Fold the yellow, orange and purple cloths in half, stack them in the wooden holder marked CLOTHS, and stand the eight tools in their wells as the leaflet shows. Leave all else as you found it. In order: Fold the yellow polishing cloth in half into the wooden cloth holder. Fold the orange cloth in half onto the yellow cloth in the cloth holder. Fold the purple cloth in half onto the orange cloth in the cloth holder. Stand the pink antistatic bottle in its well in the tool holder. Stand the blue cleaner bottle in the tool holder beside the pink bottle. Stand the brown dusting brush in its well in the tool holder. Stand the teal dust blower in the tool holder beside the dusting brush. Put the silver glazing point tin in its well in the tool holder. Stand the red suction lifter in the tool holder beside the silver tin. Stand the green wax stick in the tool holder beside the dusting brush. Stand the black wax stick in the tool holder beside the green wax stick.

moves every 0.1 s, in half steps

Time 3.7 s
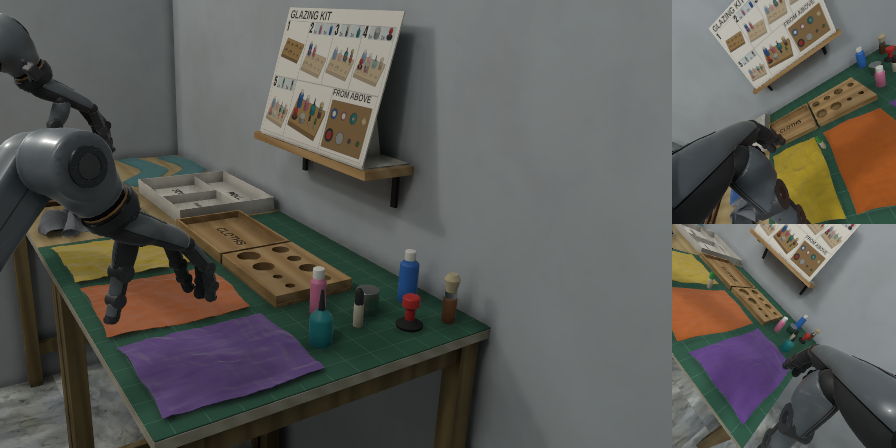C519 R445588431501600500566499575096t517487622i529606624m506607625r482607621e382602367 L381566539501600500434500425096t517513622i529394623m506393625r482393621e287540566

hold
B501500494
B504500480
R500500498 B508500461
L504500498 B511499446
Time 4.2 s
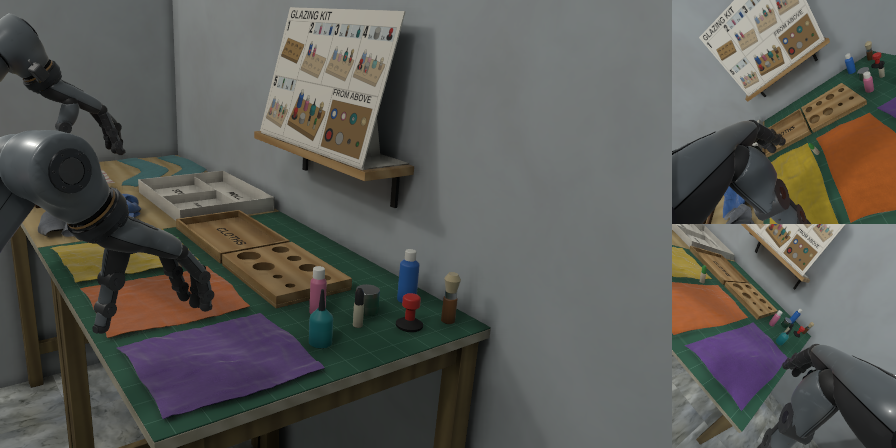C519 R445588421501600500571499570096t517487622i529606623m506607625r482607621e379602364 L389566534501600500428500431096t517513622i529394623m506393625r482393621e294540567

R502502496 B512499439
L502500496 B511499442
B510499452
B507500467
R500498504 L498500504 B504500486
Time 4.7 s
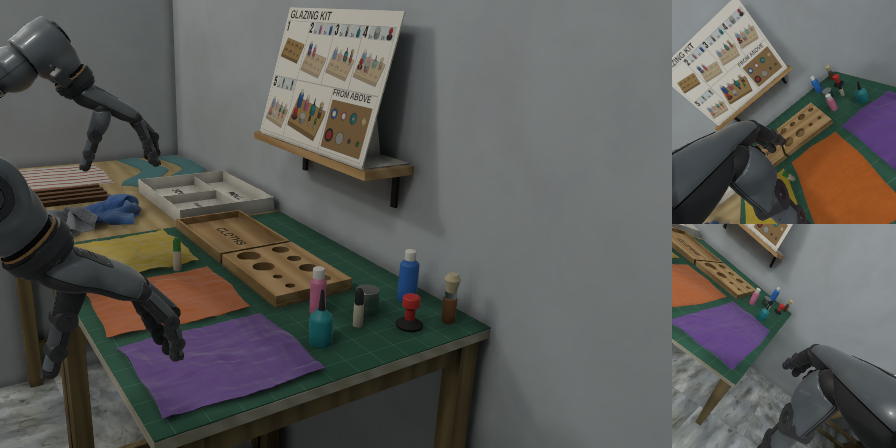C519 R442589398501600500583499556096t517487622i529606623m506607625r482607621e365602353 L408566518500600500417500445096t517513622i529394623m506393625r482393621e322540569

L498500504 B508500499
R500498504 B520500503
L502502504 B536500502
L509506507 B548500501
B555500501
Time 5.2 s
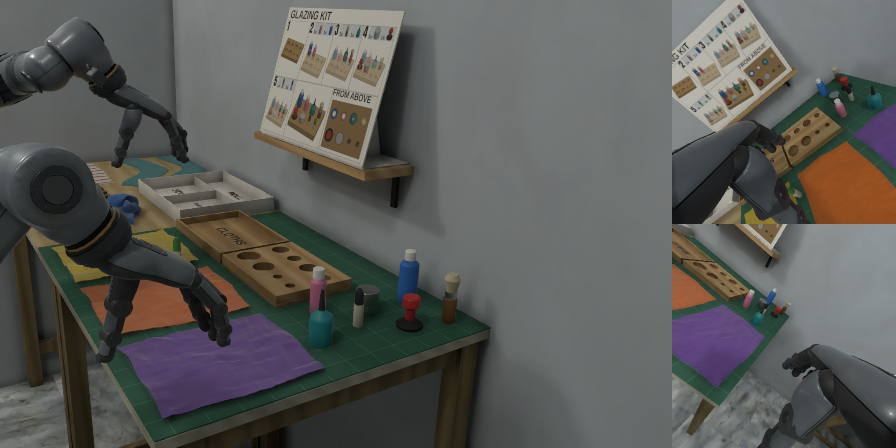C519 R457588408501600500583499556096t517487622i529606623m506607625r482607621e377602361 L421566529501600500417500444096t517513622i529394623m506393625r482393621e334540577

R502502502 B555500501
B550500501
B539500500
B527500500
hold
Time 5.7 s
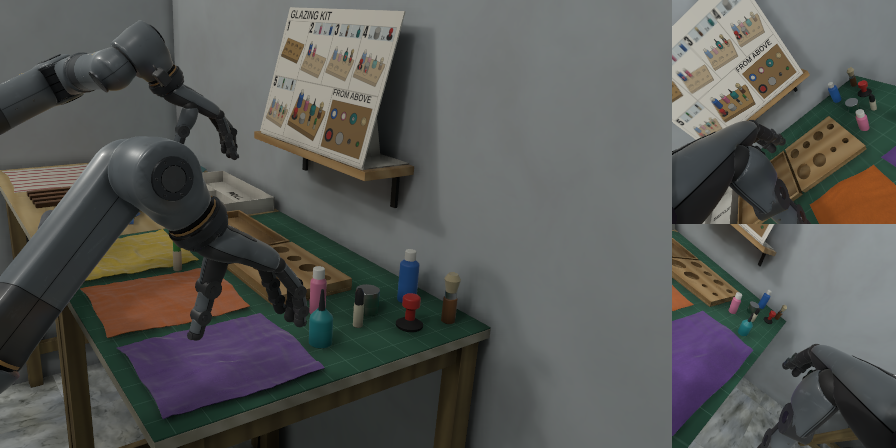C519 R475589421500600500582500557096t517487622i529606623m506607625r482607621e397602374 L440566542500600499417500444096t517513622i529394623m506393625r482393621e354540590

hold
hold
hold
hold
hold
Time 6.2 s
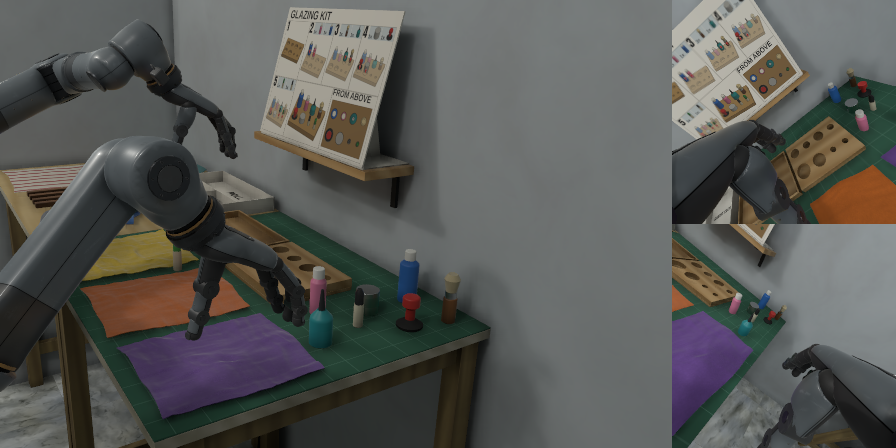C519 R474589421501600500583499556096t517487622i529606623m506607625r482607621e397602375 L439566541500600500417500444096t517513622i529394623m506393625r482393621e354540590

hold
hold
hold
hold
hold
